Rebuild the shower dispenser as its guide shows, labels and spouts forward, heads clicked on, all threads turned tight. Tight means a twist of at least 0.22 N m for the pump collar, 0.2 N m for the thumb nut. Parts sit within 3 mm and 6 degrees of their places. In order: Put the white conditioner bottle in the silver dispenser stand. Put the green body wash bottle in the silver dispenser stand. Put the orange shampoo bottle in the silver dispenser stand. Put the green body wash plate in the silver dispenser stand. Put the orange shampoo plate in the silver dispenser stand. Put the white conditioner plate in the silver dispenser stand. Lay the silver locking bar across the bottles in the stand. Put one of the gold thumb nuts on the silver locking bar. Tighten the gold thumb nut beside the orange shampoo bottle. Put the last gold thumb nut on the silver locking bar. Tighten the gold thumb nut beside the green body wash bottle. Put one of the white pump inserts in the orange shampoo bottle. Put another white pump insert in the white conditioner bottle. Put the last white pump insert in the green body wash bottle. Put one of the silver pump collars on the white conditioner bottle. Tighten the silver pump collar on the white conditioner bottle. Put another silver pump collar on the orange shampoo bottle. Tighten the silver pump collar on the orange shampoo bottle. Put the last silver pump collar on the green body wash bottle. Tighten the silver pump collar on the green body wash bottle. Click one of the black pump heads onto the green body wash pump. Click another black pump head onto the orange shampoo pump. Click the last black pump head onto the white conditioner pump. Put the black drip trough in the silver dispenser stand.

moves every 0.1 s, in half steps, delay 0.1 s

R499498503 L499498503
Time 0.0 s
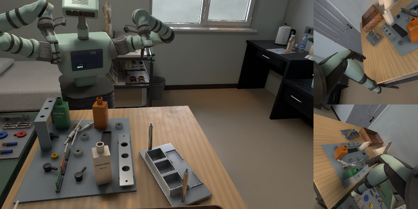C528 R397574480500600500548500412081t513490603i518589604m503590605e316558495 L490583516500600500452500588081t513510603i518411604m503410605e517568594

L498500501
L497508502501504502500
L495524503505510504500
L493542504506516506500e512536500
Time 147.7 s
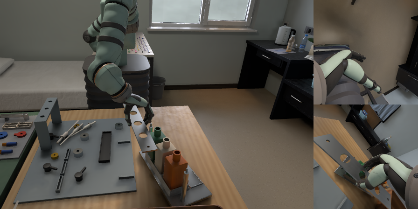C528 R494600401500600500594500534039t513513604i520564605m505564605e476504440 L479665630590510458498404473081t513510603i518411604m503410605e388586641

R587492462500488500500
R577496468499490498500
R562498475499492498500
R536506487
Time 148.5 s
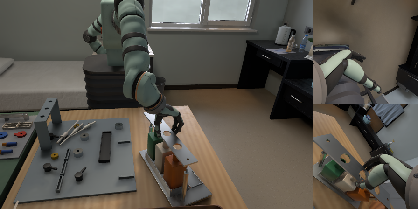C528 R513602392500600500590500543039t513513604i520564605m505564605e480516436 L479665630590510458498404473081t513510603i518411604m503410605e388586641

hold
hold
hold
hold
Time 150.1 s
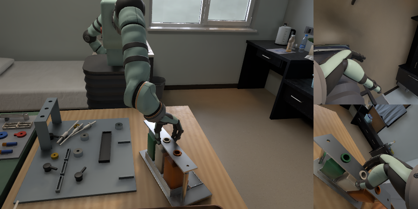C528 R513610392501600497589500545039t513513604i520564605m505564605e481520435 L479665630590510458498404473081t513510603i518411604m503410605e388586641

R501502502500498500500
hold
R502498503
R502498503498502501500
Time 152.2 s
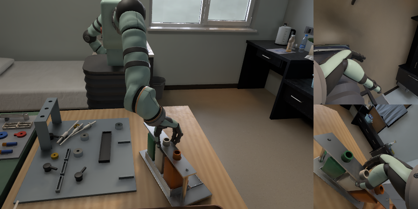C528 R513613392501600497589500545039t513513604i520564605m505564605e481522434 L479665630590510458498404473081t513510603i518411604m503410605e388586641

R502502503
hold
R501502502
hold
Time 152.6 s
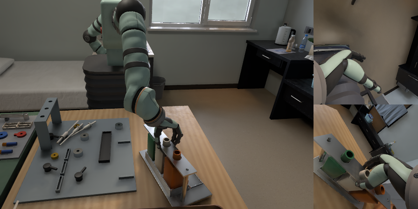C528 R513613392502600496589500545039t513512604i520564605m505563605e481523434 L479665630590510458498404473081t513510603i518411604m503410605e388586641

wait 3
Rt500512498i499494499m500494498
Rt500501500i500499500m500499500
Rt500499500i500501500m500501500
Rt500499500i500502500m500502500
Rt500499500i500503500m500503501
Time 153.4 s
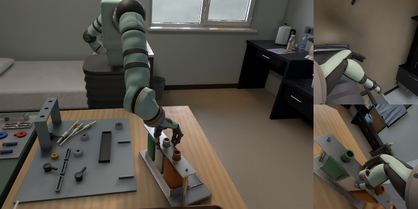C528 R513613392502600496589500545042t513510604i520565605m505564604e481523434 L479665630590510458498404473081t513510603i518411604m503410605e388586641

Rt500498500i500503500m500503501
Rt500496500i500507500m500507501
Rt500497500i500507500m500508501
Rt500499500i500504500m500508501
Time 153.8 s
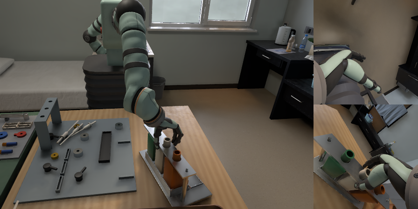C528 R513613392502600496589500545050t513507604i520571605m505568605e481523434 L479665630590510458498404473081t513510603i518411604m503410605e388586641

Rm500507501
Ri500499500m500501500
Rm500498500
R502490503
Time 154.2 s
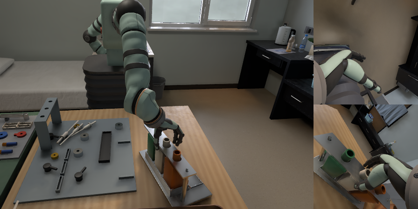C528 R513614392501600496589500545053t513507604i520572605m505573605e481523434 L479665630590510458498404473081t513510603i518411604m503410605e388586641

R502478503
R499462503500498500500
R498446504500494500500
R481448507501486502500
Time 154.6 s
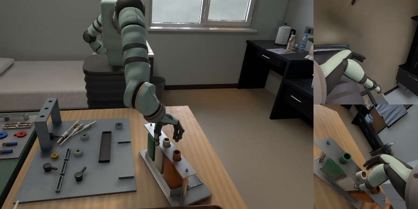C528 R513607392502600496588500547052t513507604i520571605m505572606e480517435 L479665630590510458498404473081t513510603i518411604m503410605e388586641

R451464509501476502500
R427480512502468499500
R414492513502466499500
R410496514501464502500
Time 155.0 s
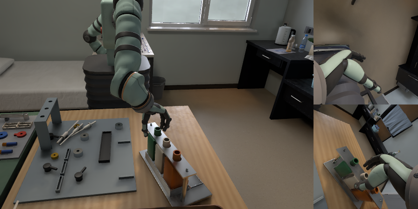C528 R498602394503600497576500565052t513507604i520571605m505572606e479515436 L479665630590510458498404473081t513510603i518411604m503410605e388586641

R409498517501464502500
R409498517501464502500
R408498515501462502500
R406498516501462502500
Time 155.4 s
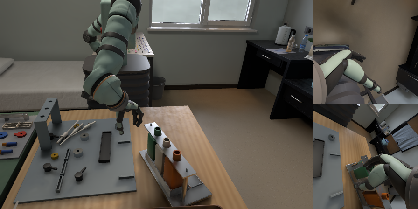C528 R478602397503600498556500583052t513507604i520571605m505572606e478517435 L479665630590510458498404473081t513510603i518411604m503410605e388586641

R407498518499464503500
R407498518499464503500
R406498516502462503500
R408498515502462503500
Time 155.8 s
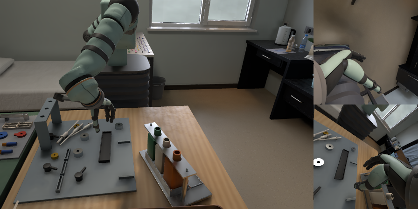C528 R457602400502600499531500595052t513507604i520571605m505572606e476521434 L479665630590510458498404473081t513510603i518411604m503410605e388586641

R408496515499464503500
R408496515499464503500
R409498517499462503500
R409502517499462503500e489526493
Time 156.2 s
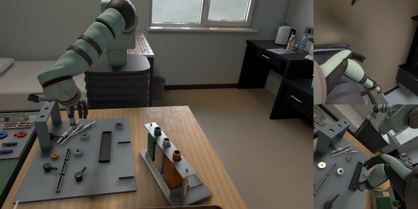C528 R436602403502600500503500600052t513507604i520571605m505572606e473524433 L479665630590510458498404473081t513510603i518411604m503410605e388586641

R413504516501464502500e488526496
R426524513501464502500e483528496
R438550510499464503500
R458574508498466501500
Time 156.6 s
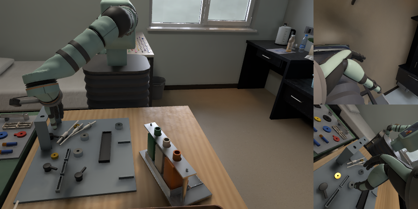C528 R419608406501600501476499597052t513507604i520571605m505572606e470531431 L479665630590510458498404473081t513510603i518411604m503410605e388586642

R475588506498470501500
R489588505497474502500
R493578504497478502500
R497560502498484501500
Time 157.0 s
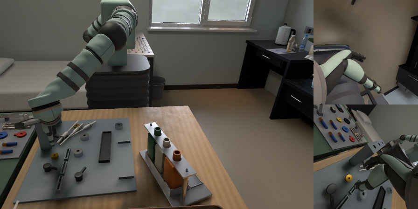C528 R414627406501600501457500590052t513507604i520571605m505572606e467542431 L479665630590510458498404473081t513510603i518411604m503410605e388586642

R499540503498490501500
R499522503498494501500
R499510503
hold
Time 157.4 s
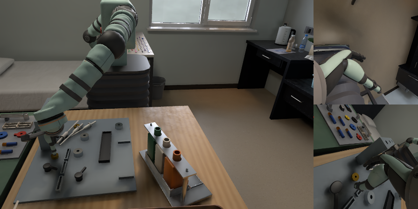C528 R414634406500600500452500588052t513507604i520571605m505572606e466547431 L479665630590510458498404473081t513510603i518411604m503410605e388586642

hold
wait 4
Rt500505500i500495500m500495500
hold
Ri500495500m500495500
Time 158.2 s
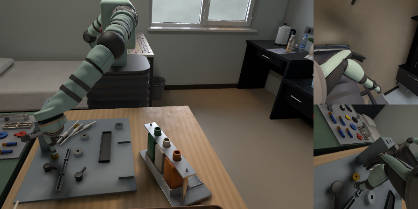C528 R414634406500600500452500588046t513510605i520568605m505568606e466547431 L479665630590510458498404473081t513510603i518411604m503410605e388586642

Rt500501500i500499500m500499499
Rt500506499i500497500m500497499
Rt499501500i500498500m500498500
Rt500505500i500497500m500497500
Rt500512498i500493499m500493499
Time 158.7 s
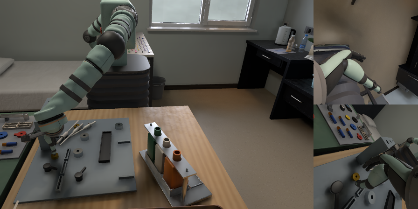C528 R414634406500600500452500588038t513514604i520565605m505565605e466547431 L479665630590510458498404473081t513510603i518411604m503410605e388586642

R502502503t500500501i501500500m501500500
R500514504t500497500i500502500
R499524503m500504501
R499528503
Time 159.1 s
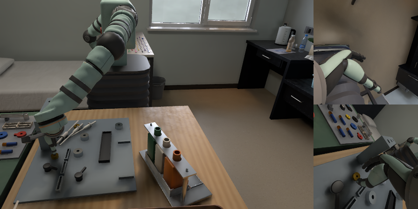C528 R414636407500600500452500588035t513516604i520564605m506564605e464550432 L479665630590510458498404473081t513510603i518411604m503410605e388586642

R501528502
R501522502
R502512503
hold
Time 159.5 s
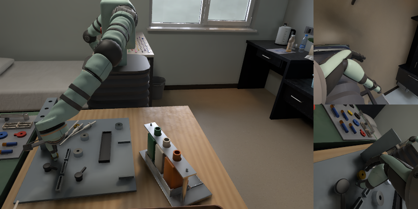C528 R413642406500600500452500588038t513514604i520565605m505565605e463555433 L479665630590510458498404473081t513510603i518411604m503410605e388586642

hold
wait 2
Rt500503500i500498500m500497500
Rt500505500i500496500m500495500
Ri500496500m500495500
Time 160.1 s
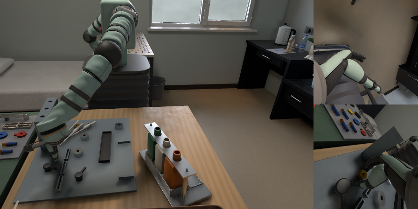C528 R413643406500600500452500588036t513515604i520564605m505564605e463555433 L479665630590510458498404473081t513510603i518411604m503410605e388586642

Rt500504500i500496500m500495500
Rt500504500i500496500m500495500
Ri500496500m500495500
Rt500503500i500496500m500495500
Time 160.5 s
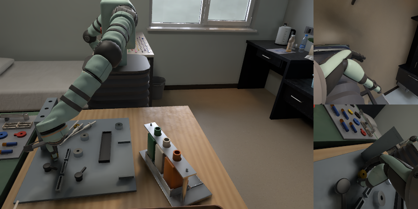C528 R413643407500600500452500588026t513520604i520559605m505557606e463555433 L479665630590510458498404473081t513510603i518411604m503410605e388586642

Rt500504500i500496500m500495500
Rt500501500i500496500m500499499
Rt500499500i500496500m500500499
Rt500504499i500499500m500497499
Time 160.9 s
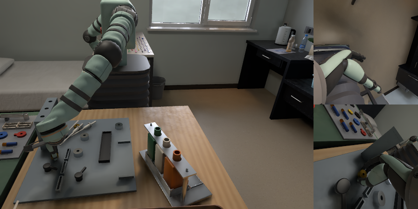C528 R413643406500600500452500588021t513521605i520555605m505555606e463555433 L479665630590510458498404473081t513510603i518411604m503410605e388586642

Rt501512497i499497499m500493498
Rt501516496i499496498m500492498
Rt501512497m500494498
R501494502t500513497i500495499m500493498
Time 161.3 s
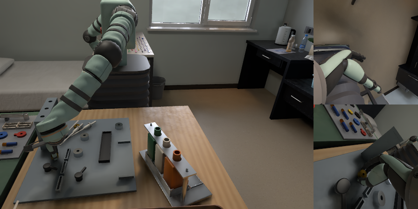C528 R413643406500600500452500588019t513523604i520555605m505553605e463555433 L479665630590510458498404473081t513510603i518411604m503410605e388586642

R501480502m500493497
R504464502500496500500m500492497
R507450503500488500500t501513496i499494498e532456494
R510436501501480502500
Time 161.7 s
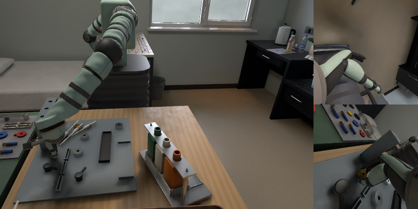C528 R414638406501600500450500587019t513523604i521555605m506553605e466548431 L479665630590510458498404473081t513510603i518411604m503410605e388586642

R513420499501472502500t501514496
R512410497500466500500t501516495i498493498m499491496
R513406499500462500500t501518495m499490496
R515406498500462500500
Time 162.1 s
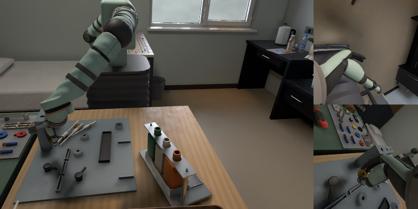C528 R416621405500600500432500573018t513523604i520554605m505553605e474528432 L479665630590510458498404473081t513510603i518411604m503410605e388586642

R520414495500464500500i499492498m500490496
R528426492501464502500
R539446490501462502500
R549468484500462500500
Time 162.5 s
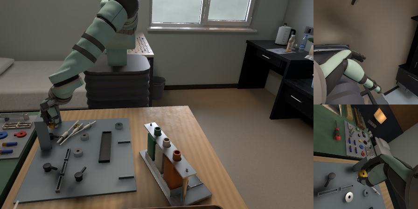C528 R421604404500600499414500550018t513524604i520554605m505553605e477510438 L479665630590510458498404473081t513510603i518411604m503410605e388586642

R558484480500462500500
R563494480500462500500
R564498479500464500500
R564496479500464500500
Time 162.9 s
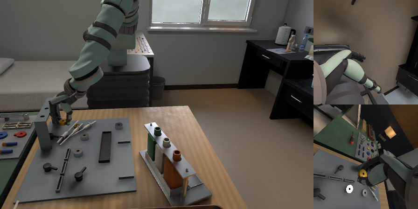C528 R433601399500600500403500523018t513523604i520554605m505553605e479503441 L479665630590510458498404473081t513510603i518411604m503410605e388586642

R563496480500462500500
R564498481502462499500
R564496479500464500500
R564496479499464498500
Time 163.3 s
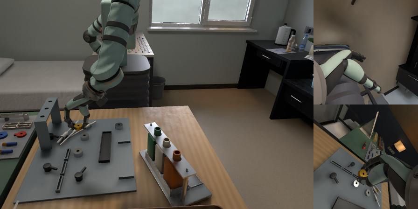C528 R447601394500600500400500495018t513523604i520554605m505553605e481501443 L479665630590510458498404473081t513510603i518411604m503410605e388586642

R564496479499462498500
R564496479500462500500
R563496480500462500500
R563496480499462498500
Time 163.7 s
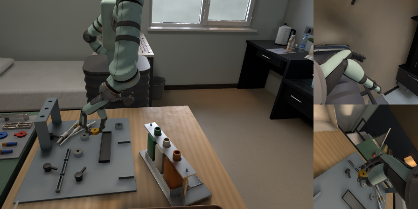C528 R461601388500600500406500466018t513523604i520554605m505553605e482500444 L479665630590510458498404473081t513510603i518411604m503410605e388586642

R564496479499462498500
R564496479499462498500
R564498479500464500500
R564498479500464500500
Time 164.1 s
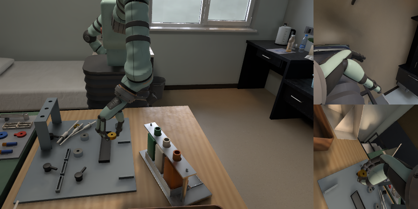C528 R475601383500600500419500441018t513523604i520554605m505553605e483501444 L479665630590510458498404473081t513510603i518411604m503410605e388586642

R566496480499462498500
R564496481499462498500
R563496480499462498500
R564496479499462498500
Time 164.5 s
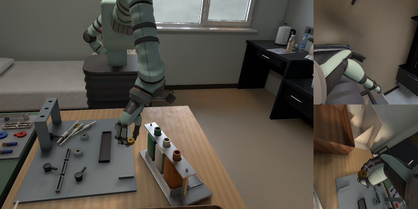C528 R489601378500600500439500420018t513523604i520554605m505553605e484503443 L479665630590510458498404473081t513510603i518411604m503410605e388586642

R563496480500462500500
R563496480500462500500
R564496479499462498500
R564496479499462498500
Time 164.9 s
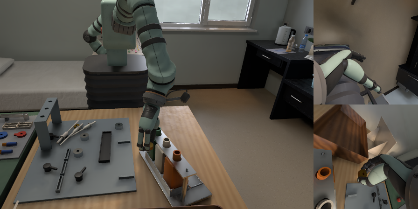C528 R503601373500600501465501406018t513523604i520554605m505553605e484506441 L479665630590510458498404473081t513510603i518411604m503410605e388586642

R564496479499462498500
R563496477499462498500
R562496478499464498500
R558498480497466499500
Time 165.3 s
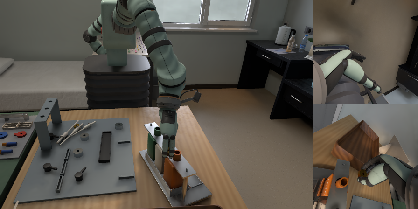C528 R516601368500600501493501400018t513523604i520554605m505553605e483512438 L479665630590510458498404473081t513510603i518411604m503410605e388586642

R550506485498468501500
R536514489500474500500
R521518496499482498500
R509520499499488498500
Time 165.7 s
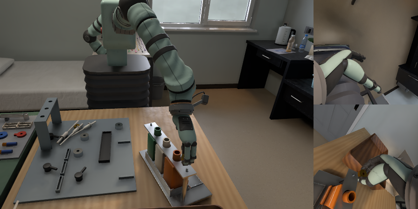C528 R526604364500600501515501401018t513523604i520554605m505553605e483520435 L479665630590510458498404473081t513510603i518411604m503410605e388586642

R503514501
hold
R502498503
hold
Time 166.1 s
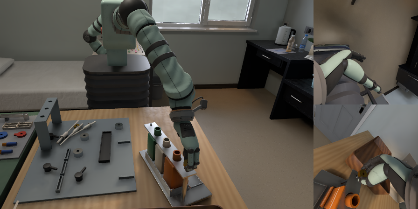C528 R526607364500600500519500402018t513523604i520554605m505553605e483522435 L479665630590510458498404473081t513510603i518411604m503410605e388586642

hold
hold
hold
R499500503498500501500
R499502506497498502500
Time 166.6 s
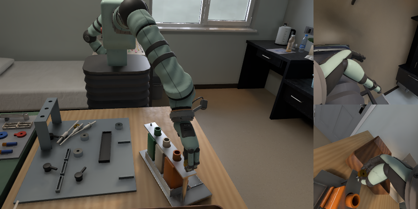C528 R526607364500600500519500402018t513523604i520554605m505553605e483522435 L479665630590510458498404473081t513510603i518411604m503410605e388586642

R500504504497500502500
R502504503
R502506503
R500506504
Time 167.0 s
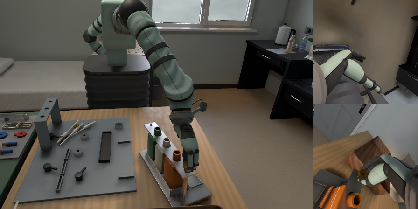C528 R526609364499600498519499402018t513523604i520554605m505553605e483523434 L479665630590510458498404473081t513510603i518411604m503410605e388586642

R501504502
R501504502
hold
R502500503
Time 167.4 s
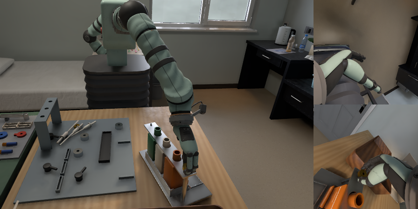C528 R526611364499600498519499402018t513523604i520554605m505553605e483524434 L479665630590510458498404473081t513510603i518411604m503410605e388586642

hold
hold
R501500502
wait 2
Rt500508498i499496499m500495498
Rt500499500i500499500m500499500
Ri500501500m500501500
Rt500499500i500502500m500502500
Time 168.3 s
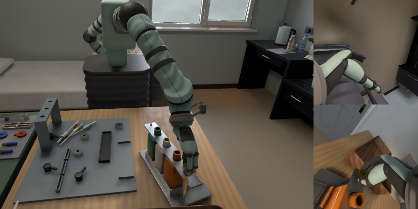C528 R526611364499600498519498402020t514522605i521555605m505553605e483524434 L479665630590510458498404473081t513510603i518411604m503410605e388586642

Rt500499500i500503500m500502500
Rt500498500i500503500m500503500
Rt500495500i500504500m500507500
Rt499496500m500506500
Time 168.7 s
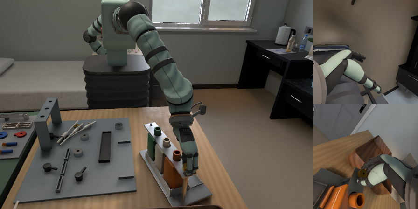C528 R526611364499600498519499402024t513520605i521558605m505556605e483525434 L479665630590510458498404473081t513510603i518411604m503410605e388586642

Rt499498500i499502500m500504500
Rm500501500
hold
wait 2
R504498502502498499500
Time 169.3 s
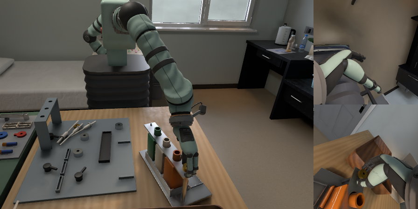C528 R526611364499600498519498402031t513517605i520561605m505561605e483524434 L479665630590510458498404473081t513510603i518411604m503410605e388586642

R487498499503498498500
R458496493
R471496487
R525496480
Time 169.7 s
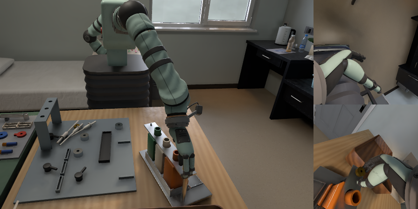C528 R521611363500600500519500402031t513517605i520561605m505561605e482524434 L479665630590510458498404473081t513510603i518411604m503410605e388586642

R562496494
R572498528
R544496543t507505500
R481498538t505505500
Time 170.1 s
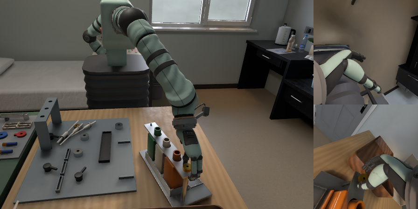C528 R532611364500600500520500402033t511515605i520561605m505561605e484527434 L479665630590509458497404473081t513510603i518411604m503410605e388586642

R437496513t501502500
R426496480
R461496463m500494499
R524494466m500498500
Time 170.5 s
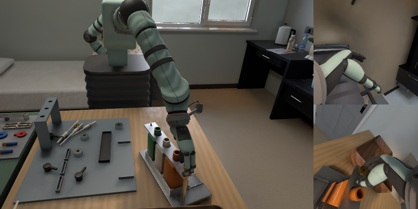C528 R521611364500600500520500402031t513518605i520562606m505562606e483523434 L480665630590510458498404473081t513510603i518411604m503410605e388586642

R563498491
R574498527
R544496543t507504500
R481498538t505505500
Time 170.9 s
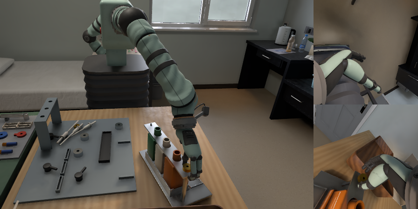C528 R532611364500600500520500402033t510516605i520561606m505560606e485527434 L479665630590509458497404473081t513510603i518411604m503410605e388586642

R437496513t501502500
R426496480m500499499
R461498463m499494498
R523494465i500497499m500498499
